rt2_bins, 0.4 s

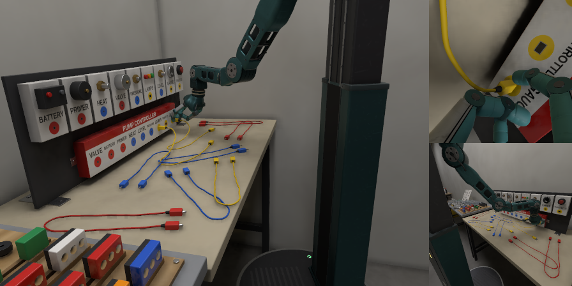R 488 -407 61, 69 -21 -69, 66 -20 72, 37, tips 0 27 114, 23 13 151, -23 13 152. Base. Camera 300 960 372, 2 -95 -30, -100 0 -5

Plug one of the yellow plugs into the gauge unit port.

0 125 129 129 128 128 128 197 128 128 128 128 128 128 128 128 128 128 128 128
